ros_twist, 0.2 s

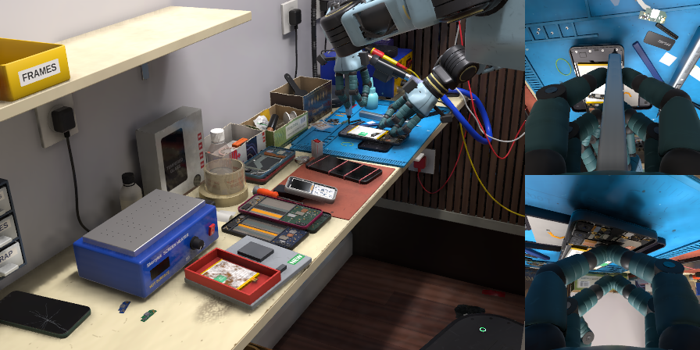R 378 -23 41, 54 47 -70, -66 75 0, 0, tips 17 -8 128, 19 1 126, -19 5 130, -19 -5 129. L 484 -29 85, -17 -1 -99, 18 -98 -3, 7, tips 19 13 131, 19 -10 131, -19 -3 129, -19 7 131. Base. Camera -528 1255 645, 66 -62 -42, -70 -71 -5

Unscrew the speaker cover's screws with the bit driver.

right_twist: {linear: {x: 0.000, y: 0.000, z: 0.000}, angular: {x: 0.00, y: 0.00, z: 0.00}}
right_gripper: {position: 0.000}
right_thumb: {thumb_x: 0.000, thumb_y: 0.000, thumb_z: 0.000}
right_index: {index_x: 0.000, index_y: 0.000, index_z: 0.000}
right_middle: {middle_x: 0.000, middle_y: 0.000, middle_z: 0.000}
right_ring: {ring_x: 0.000, ring_y: 0.000, ring_z: 0.000}
left_twist: {linear: {x: 0.013, y: 0.036, z: 0.001}, angular: {x: -0.01, y: 0.00, z: -2.21}}
left_gripper: {position: 0.000}
left_thumb: {thumb_x: 0.000, thumb_y: 0.000, thumb_z: 0.000}
left_index: {index_x: 0.000, index_y: 0.000, index_z: 0.000}
left_middle: {middle_x: 0.000, middle_y: 0.000, middle_z: 0.000}
left_ring: {ring_x: 0.000, ring_y: 0.000, ring_z: 0.000}
cmd_vel: {linear: {x: 0.000, y: 0.000}, angular: {z: 0.00}}
